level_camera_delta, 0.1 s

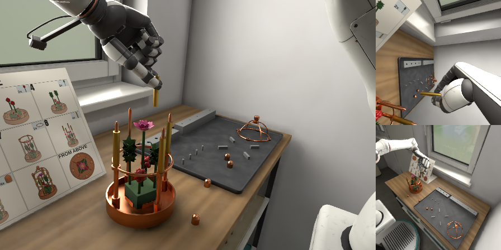R -64 140 634, 71 70 1, 2 -4 100, 0, tips 21 52 176, 23 80 178, 10 64 90, -15 61 79, -32 60 72. Base. Camera 412, 4 36 93, 99 -11 0

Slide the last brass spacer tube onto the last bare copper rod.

R474474461500488500500t503516495i502486495m500500500r501500500l501500500 B500500500
